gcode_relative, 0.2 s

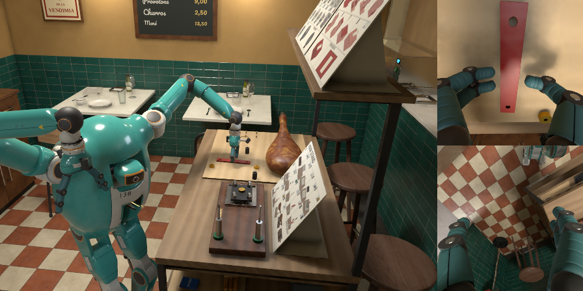R 301 -321 1194, 0 0 -100, 0 100 0, 126, tips 0 -75 146, 12 74 147, -12 74 147. L 235 613 903, 0 -1 -100, 42 -91 1, 41, tips 0 30 130, 12 -29 130, -12 -29 131. Base. Camera 1116 -816 1767, -51 75 -42, 82 57 1

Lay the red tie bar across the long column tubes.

T2 G91 G1 X-0.4 Y-0.7 Z-11.0 A0.0 B0.0 C0.0 S41.4
